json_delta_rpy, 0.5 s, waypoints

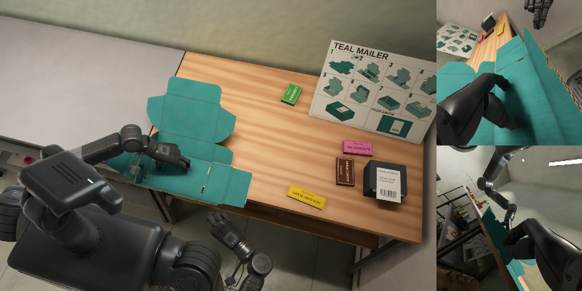R 237 -174 817, 62 58 -53, 4 65 76, 0, tips 15 44 124, 23 53 125, 6 51 126, -10 41 61, -21 40 54. L 385 19 796, 1 -1 -100, -24 97 -1, 79, tips 15 2 124, 23 -92 126, 6 -91 125, -10 -41 59, -22 -41 53. Base. Camera -88 -335 1969, 45 16 -88, 28 -96 -4

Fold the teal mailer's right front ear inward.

{"right": {"position": {"x": 23.2, "y": 1.4, "z": -1.5}, "thumb": {"thumb_x": 0.1, "thumb_y": 3.6, "thumb_z": -1.1}, "index": {"index_x": -0.7, "index_y": -1.2, "index_z": -0.4}, "middle": {"middle_x": -0.1, "middle_y": -2.1, "middle_z": -1.0}, "ring": {"ring_x": -0.3, "ring_y": 0.1, "ring_z": 0.2}, "little": {"little_x": 0.9, "little_y": -0.3, "little_z": 0.4}}, "left": {"position": {"x": -2.0, "y": 2.3, "z": -11.9}, "rotation": {"roll": 0.1, "pitch": 0.4, "yaw": 0.0}, "grip": 0.67, "thumb": {"thumb_x": 0.0, "thumb_y": -5.8, "thumb_z": 0.0}, "index": {"index_x": 0.0, "index_y": 1.6, "index_z": 0.4}, "middle": {"middle_x": 0.0, "middle_y": 0.1, "middle_z": 1.1}, "ring": {"ring_x": 0.0, "ring_y": -0.2, "ring_z": -0.2}, "little": {"little_x": 0.0, "little_y": 0.9, "little_z": 0.9}}, "base": {"forward": -0.1, "left": -0.1, "turn_left": 0.0}}
